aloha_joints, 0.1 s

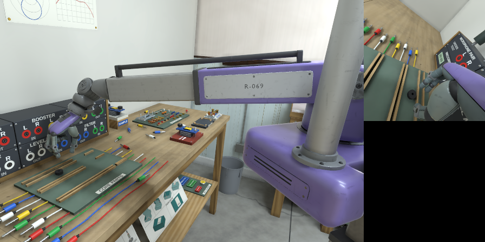R joints -47 82 276 35 -67 -74, 507 648 89, 1 0 -100, -36 93 0, 32, tips 15 24 122, 24 71 123, 6 71 123, -9 32 78, -18 32 70. Torso joints 701. Base. Camera -312 568 466, 87 -37 -32, -38 -92 5
[-0.822, 1.425, 0.276, 0.619, -1.178, -1.290, 0.34, 0.015, 0.024, 0.122, 0.024, 0.071, 0.123, 0.006, 0.071, 0.123, -0.009, 0.032, 0.078, -0.018, 0.032, 0.070, 0.701, 0.000, 0.000, 0.000]

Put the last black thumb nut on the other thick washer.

[-0.841, 1.396, 0.307, 0.653, -1.246, -1.431, 0.35, 0.015, 0.025, 0.122, 0.024, 0.071, 0.123, 0.006, 0.072, 0.123, -0.009, 0.031, 0.077, -0.018, 0.033, 0.070, 0.701, 0.000, 0.000, 0.000]
